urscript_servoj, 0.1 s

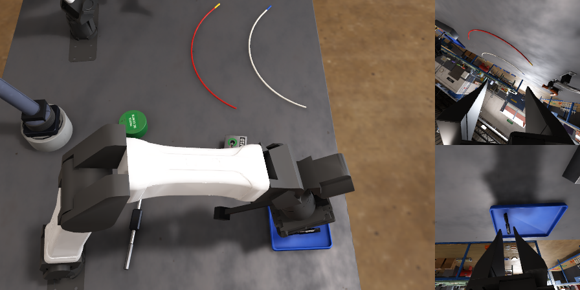R joints 4 26 87 47 93 -3, 489 -280 59, 35 -2 -93, -10 99 -6, 23. L joints -41 -22 133 46 37 -36, 303 351 124, 70 -45 -55, 29 89 -36, 75. Camera 341 -490 828, 4 45 -89, 100 -9 0
servoj([0.0686, 0.4522, 1.5169, 0.8127, 1.6165, -0.0476]) # right
rq_move(176) # right
servoj([-0.7144, -0.3786, 2.3135, 0.8031, 0.6415, -0.6343]) # left
rq_move(0) # left

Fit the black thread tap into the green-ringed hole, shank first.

servoj([0.0462, 0.4583, 1.5314, 0.7781, 1.5894, -0.0137]) # right
